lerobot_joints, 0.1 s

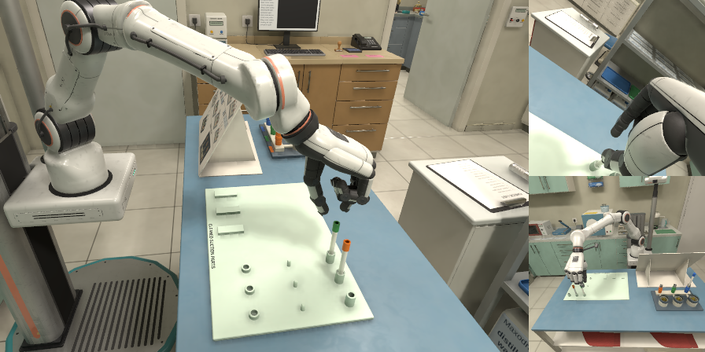R joints 43 33 68 19 60 -75, 681 -410 139, 7 0 -100, 100 1 7, 10, tips 21 44 177, 22 89 178, 9 62 106, -14 57 94, -31 56 85. Torso joints 450. Base. Camera 440 -939 541, 15 84 -52, 99 -16 4
{"j1.pos": 42.6, "j2.pos": 33.3, "j3.pos": 68.2, "j4.pos": 18.8, "j5.pos": 60.1, "j6.pos": -74.7, "grip.pos": 7, "thumb_x.pos": 21.3, "thumb_y.pos": 44.1, "thumb_z.pos": 176.5, "index_x.pos": 22.2, "index_y.pos": 89.2, "index_z.pos": 178.1, "middle_x.pos": 8.8, "middle_y.pos": 61.8, "middle_z.pos": 105.5, "ring_x.pos": -13.7, "ring_y.pos": 57.2, "ring_z.pos": 94.0, "little_x.pos": -30.6, "little_y.pos": 55.5, "little_z.pos": 84.9, "t1.pos": 449.7, "forward.pos": 0.0, "left.pos": 0.0, "turn_left.pos": 0.0}

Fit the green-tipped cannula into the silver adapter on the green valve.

{"j1.pos": 44.0, "j2.pos": 36.6, "j3.pos": 63.4, "j4.pos": 17.8, "j5.pos": 62.1, "j6.pos": -75.3, "grip.pos": 7, "thumb_x.pos": 21.3, "thumb_y.pos": 44.1, "thumb_z.pos": 176.6, "index_x.pos": 22.0, "index_y.pos": 89.0, "index_z.pos": 178.0, "middle_x.pos": 8.7, "middle_y.pos": 61.9, "middle_z.pos": 105.7, "ring_x.pos": -13.7, "ring_y.pos": 57.3, "ring_z.pos": 94.0, "little_x.pos": -30.4, "little_y.pos": 55.5, "little_z.pos": 85.0, "t1.pos": 449.7, "forward.pos": 0.0, "left.pos": -0.1, "turn_left.pos": 0.0}
